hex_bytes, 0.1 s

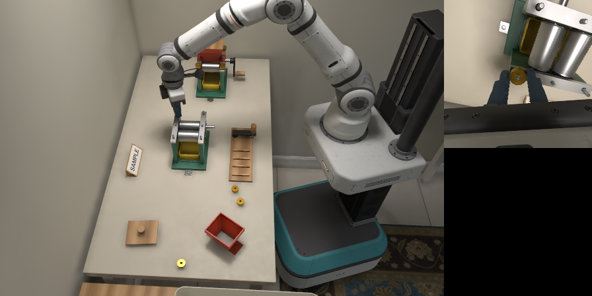R -159 998 983, 1 100 0, 30 -1 -95, 25. Base. Camera 1142, 0 77 63, 100 1 0

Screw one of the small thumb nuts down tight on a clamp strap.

8067FB7FD800800800A5F800800800
